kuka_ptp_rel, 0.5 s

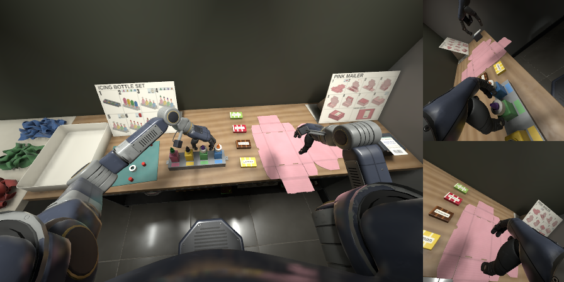R joints 97 50 -77 116 43 -81 19, 409 -402 217, 0 0 -100, 97 -26 0, 68, tips 15 5 125, 24 88 125, 6 89 125, -10 41 66, -21 39 60. L joints 28 53 -73 79 77 -71 -48, 472 7 134, -1 0 -100, -3 100 0, 53, tips 15 -12 124, 24 -80 125, 6 -81 125, -10 -40 63, -22 -39 58. Torso joints 720. Base. Camera 104 -6 710, 57 -4 -82, -7 -100 0

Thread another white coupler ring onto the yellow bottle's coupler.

R: PTP_REL {A1 0.16, A2 -0.08, A3 -0.08, A4 0.14, A5 -0.04, A6 0.00, A7 -0.03}
R: GRIP(67.9)
L: PTP_REL {A1 11.46, A2 2.10, A3 1.73, A4 7.53, A5 0.03, A6 -4.26, A7 6.31}
L: GRIP(53.4)
L: SET_ring({ring_x 0.0, ring_y 0.0, ring_z 2.1})
